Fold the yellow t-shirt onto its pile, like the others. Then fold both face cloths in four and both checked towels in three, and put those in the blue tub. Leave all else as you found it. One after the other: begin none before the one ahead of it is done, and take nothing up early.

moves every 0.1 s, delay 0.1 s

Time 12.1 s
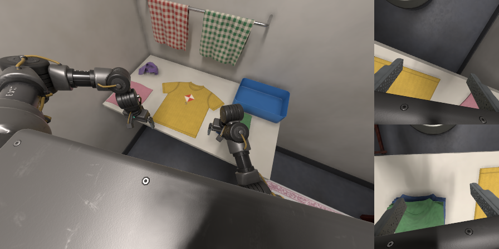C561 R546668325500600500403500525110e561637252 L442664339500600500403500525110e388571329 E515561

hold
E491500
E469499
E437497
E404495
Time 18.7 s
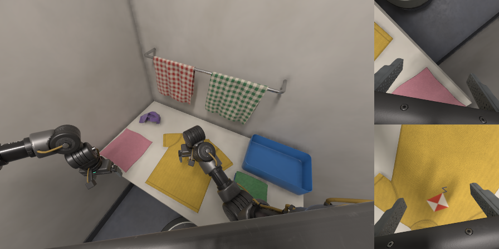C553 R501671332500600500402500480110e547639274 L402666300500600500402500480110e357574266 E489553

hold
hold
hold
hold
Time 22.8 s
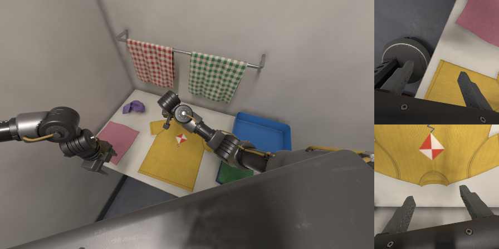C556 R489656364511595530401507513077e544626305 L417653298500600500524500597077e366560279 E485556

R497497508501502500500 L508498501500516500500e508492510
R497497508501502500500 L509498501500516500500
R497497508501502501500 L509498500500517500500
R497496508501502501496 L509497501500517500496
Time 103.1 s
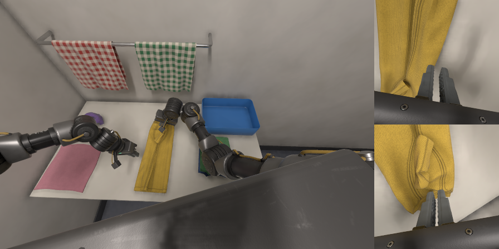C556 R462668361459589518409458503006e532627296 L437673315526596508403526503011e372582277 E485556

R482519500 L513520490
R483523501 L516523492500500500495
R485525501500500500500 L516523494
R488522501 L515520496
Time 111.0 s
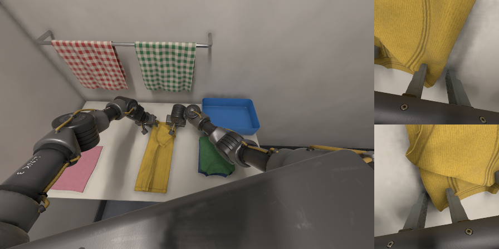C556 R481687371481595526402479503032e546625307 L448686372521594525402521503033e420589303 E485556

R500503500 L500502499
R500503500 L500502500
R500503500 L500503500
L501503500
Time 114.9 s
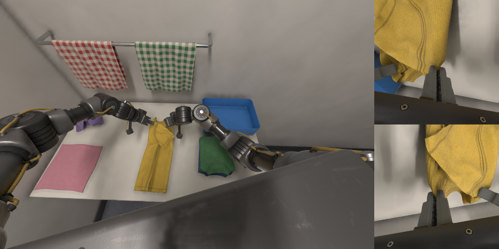C556 R476666362460583539415483450003e560629303 L451665363544586527421523557004e391578295 E485556

R499482483509488495500e507499501 L499482483507515503500
R498484482509487495500e507499502 L498484482507515503500
R498486482509487495500e505500501 L498485482507515502500
R498488481509487495500 L498488481507514502500
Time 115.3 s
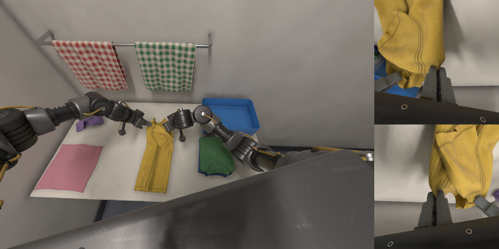C556 R476658355458580543426497433003e562629304 L450658355546585526435513575004e383573292 E485556

R498489481508488494500 L498489481507514503500
R498490480508487493500 L498489480508514504500
R498491479508487492500 L498490479508514504500
R497492478508488492500e475509481 L498491478507514504500
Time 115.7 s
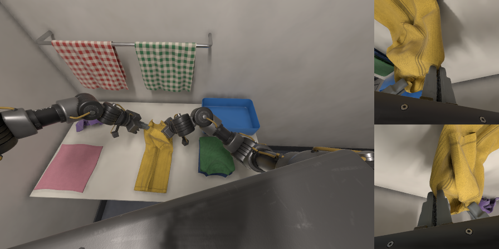C556 R475653346457578545440513421003e561630302 L450653347547584526452500588004e376569287 E485556

R496492478508488492500e460518458 L498492477507515504500
R497493477508488492500e456520442 L497492477507515504500
R498494476508489491500e465515444 L497493476507514504500
R499495477508489491500e481509459 L498495476507514505500
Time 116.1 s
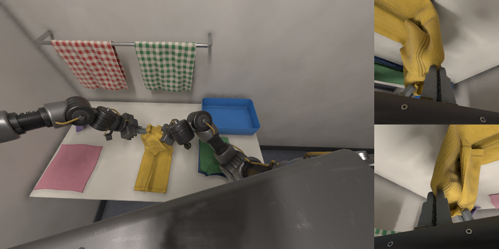C556 R474650336457578546458528414003e545637282 L449650337548584525472488595004e371565283 E485556

R500496477508488492500e494506473 L499496477507514505500
R500499478507487493500e500506479 L498499479507514504500
R499502478506487493500e500506479 L498501478506515503500
R497503476505486493500e501505480 L497503477506515503500
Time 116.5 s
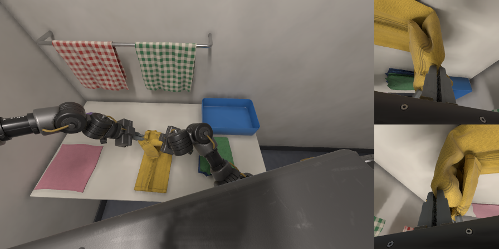C556 R473649327458577547478542412003e544640271 L448649327548585524493477597004e367564279 E485556

R497503476505486493500e504504482 L497504476506515504500
R497506476504485493500e508503486 L498506476506515504500
R498508477504485493500e510503489 L498507477506515504500
R499508478504486493500e511503494 L498508478505515503500
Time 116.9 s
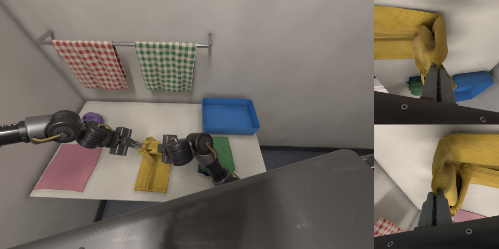C556 R472651316456579543502549413003e547642265 L447651317548585521517468593003e364564276 E485556

R499509478504486493500e512502496 L498508478505515503500
R498509479504486493500e512502498 L497509479506515503500
R498510481504485493500e511502499 L497510481506515504500
R498510482504485494500e510501499 L499509482505514503500
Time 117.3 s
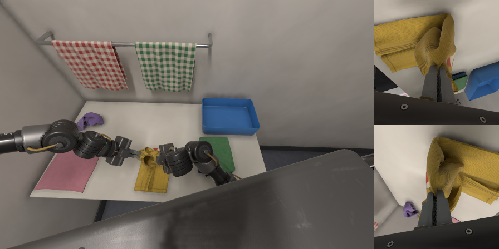C556 R472654307456581539525553419003e552642264 L446655308548586517539462584003e362566272 E485556

R499510483503485494500e507501498 L499509483505515503500
R499510485503485494500e505501496 L499510485505515503500
R498511485503485495500e506501499 L498511485505515502500
R499512485503485495500e508501503 L498512485505515502500
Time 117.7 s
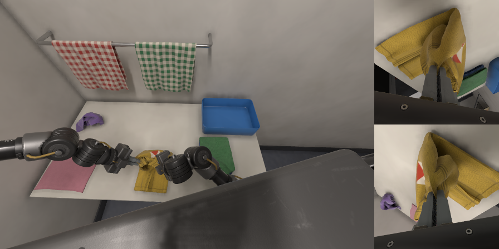C556 R471659300455583533547554430003e555643264 L445659301548587513558458570003e362568271 E485556

R499513485503484495500e507500504 L498512486505515502500
R499513487503484495500e505500506 L499513487505515503500
R499514488503485495500e507500510 L499514487505515503500
R498515488503485495500e508499514 L499514489505514502500
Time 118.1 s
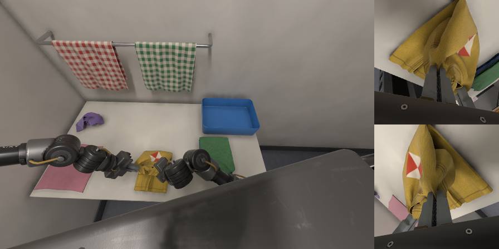C556 R470664294454585527566553446003e558643267 L445665295547588509573456552003e362571270 E485556

R498515488503485495500e507498518 L499515489505514502500
R499514491503486496500e505496520 L499514490505514502500
R500513492502487496500e504496520 L500513492504512502500
R500512494502490497500e503495516 L500510495503509502500
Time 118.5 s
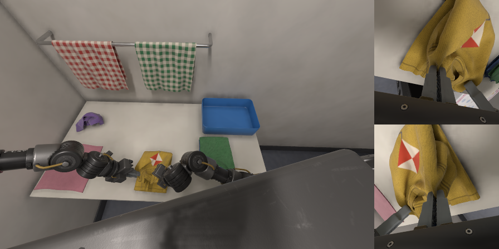C556 R470670289455587521579550464003e561641276 L444671290546589505583455532003e363574270 E485556

R500508496501493498500e501497513 L500507496502507501500
R500505498500496499500e500498506 L500504497
Re500499501 L500501499501501500500
hold
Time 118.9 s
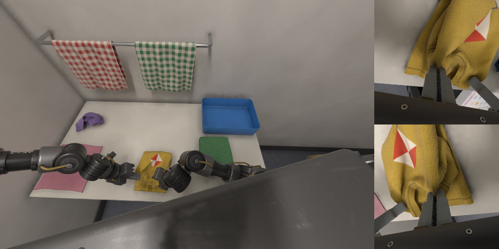C556 R470674288456588518583548472003e561640279 L444673289545589504586455524003e364575270 E485556

hold
hold
R501502499501498499500 L499502500500502501500
R501505498501496499500 L499505499501504501500
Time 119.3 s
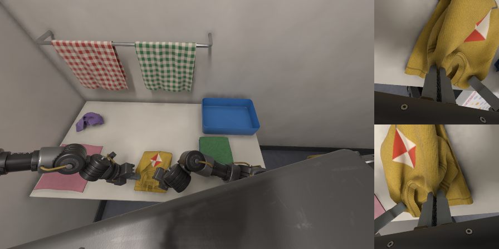C556 R470674288456588518583548472003e561640280 L444673289545589504586455523003e364576271 E485556

R502507498501493498500 L499508498502506501500
R502509497500491498500 L498510497502508501500
R502512496500490498500 L498511496502509501500
R503513497501490497500 L498512496502510501500e502510497
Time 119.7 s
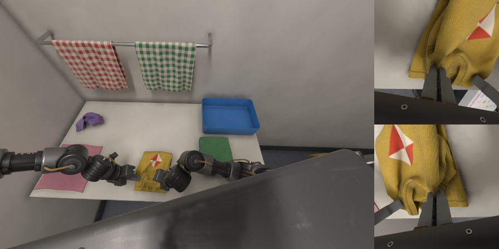C556 R470677287456589515587546482003e563638285 L444677288544590502589456513003e365578271 E485556

R503512497501490497500 L497513497502509501500
R502511496501491498500 L497511497502508501500
R502509497500493499500 L498509497502507501500
R502506498500495499500 L499506498502505501500
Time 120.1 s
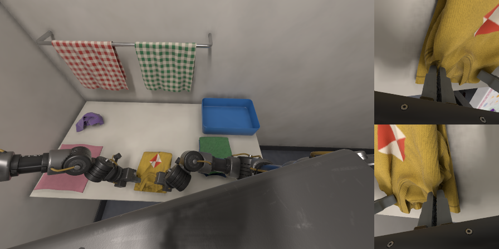C556 R471682285458590510590543494003e565636290 L443682286543590499590457500003e366581271 E485556

R501503499500497499500 L500503499
hold
hold
hold
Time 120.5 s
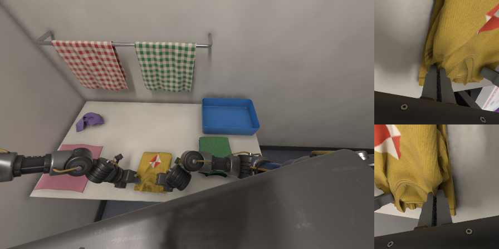C556 R472684285458591508591542498003e564636290 L442684286542591499591458497003e366582271 E485556

hold
R504501499 L497501500
R506502498 L494501499
R505501498 L495501499
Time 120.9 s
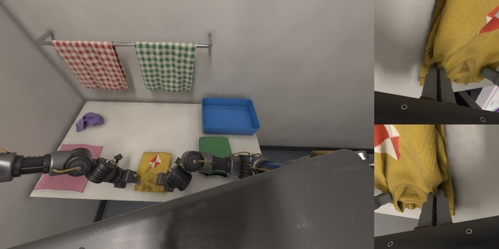C556 R473684285458591508591542498003e566636290 L441684286542591499591458497003e366581270 E485556

hold
hold
R500501501
hold
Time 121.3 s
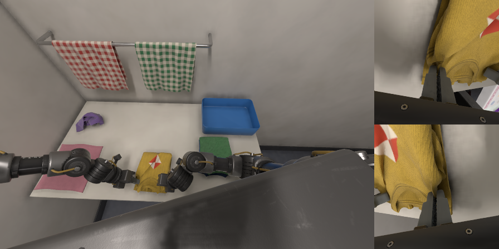C556 R473684285458590508591542498003e566636290 L441684286542591499591458497003e366581270 E485556

hold
R502500499500500500523 L498500500500500500523
R505499499 L496500500
R506499500 L495499500
